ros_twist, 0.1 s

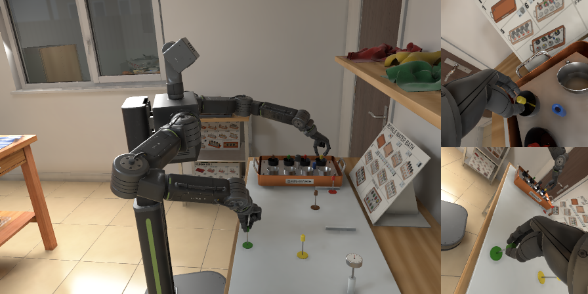R 239 -392 83, 0 0 -100, 59 81 0, 7, tips 13 28 104, 20 46 106, 5 49 105, -8 34 54, -18 33 49. L 709 96 101, 1 2 -100, -99 12 -1, 21, tips 12 -23 104, 20 -56 106, 5 -56 105, -8 -34 51, -18 -33 46. Base. Camera 61 -1298 709, 11 93 -35, 99 -14 -6

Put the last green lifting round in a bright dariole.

right_twist: {linear: {x: 0.000, y: 0.000, z: 0.000}, angular: {x: 0.00, y: 0.00, z: 0.00}}
right_gripper: {position: 0.000}
right_thumb: {thumb_x: -0.001, thumb_y: -0.017, thumb_z: 0.005}
right_index: {index_x: 0.000, index_y: 0.000, index_z: 0.000}
right_middle: {middle_x: 0.001, middle_y: 0.012, middle_z: 0.003}
right_ring: {ring_x: 0.000, ring_y: 0.000, ring_z: 0.000}
right_little: {little_x: -0.002, little_y: 0.000, little_z: -0.010}
left_twist: {linear: {x: -0.113, y: 0.054, z: 0.132}, angular: {x: -0.11, y: -0.31, z: -0.37}}
left_gripper: {position: 0.028}
left_thumb: {thumb_x: 0.000, thumb_y: 0.000, thumb_z: 0.000}
left_index: {index_x: 0.000, index_y: 0.000, index_z: 0.000}
left_middle: {middle_x: 0.000, middle_y: 0.000, middle_z: 0.000}
left_ring: {ring_x: 0.001, ring_y: -0.006, ring_z: 0.010}
left_little: {little_x: 0.005, little_y: 0.007, little_z: 0.013}
cmd_vel: {linear: {x: 0.000, y: 0.000}, angular: {z: 0.00}}
